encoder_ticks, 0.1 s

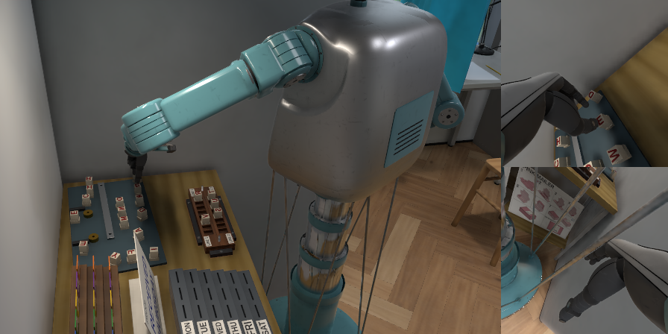R joints -32 29 -29 121 5 -49 -2, 161 -151 -5, -11 -10 -99, 76 63 -15, 96, tips 15 -12 123, 21 106 124, 4 106 125. L joints 45 61 -77 91 40 -27 28, 469 341 70, 5 9 -100, -92 39 -1, 15, tips 15 -25 124, 15 -68 126, 6 -43 74. Torso joints 431. Base. Camera -578 987 869, 57 -63 -53, -71 -70 7
1687,2374,1720,3420,2103,1494,2030,96,15,-12,123,21,106,124,4,106,125,2555,2740,1173,3084,2504,1739,2364,15,15,-25,124,15,-68,126,6,-43,74,431,0,0,2048

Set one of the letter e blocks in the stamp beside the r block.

1687,2374,1721,3422,2103,1493,2030,96,15,-12,123,21,106,124,4,106,125,2493,2744,1262,3083,2547,1721,2284,15,15,-25,124,15,-68,126,6,-43,74,431,0,0,2048
